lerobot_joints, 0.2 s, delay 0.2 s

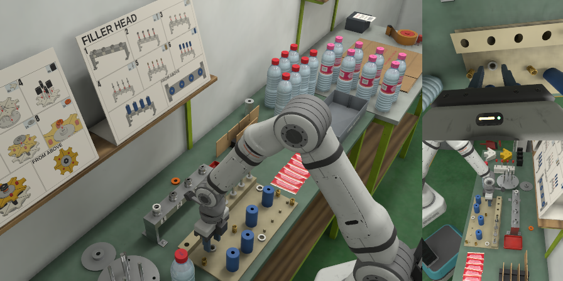R joints 45 31 119 0 30 7, 379 -324 42, 0 0 -100, -79 -61 0, 39. Torso joints 523. Base. Camera 589 449 1084, -21 -75 -63, -96 27 -1
{"j1.pos": 45.3, "j2.pos": 30.8, "j3.pos": 119.3, "j4.pos": -0.2, "j5.pos": 29.8, "j6.pos": 7.0, "grip.pos": 36, "t1.pos": 522.6, "forward.pos": 0.0, "left.pos": 0.0, "turn_left.pos": 0.0}

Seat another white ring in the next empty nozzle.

{"j1.pos": 45.3, "j2.pos": 31.9, "j3.pos": 119.1, "j4.pos": -0.2, "j5.pos": 29.1, "j6.pos": 7.1, "grip.pos": 36, "t1.pos": 522.6, "forward.pos": 0.0, "left.pos": 0.0, "turn_left.pos": 0.0}
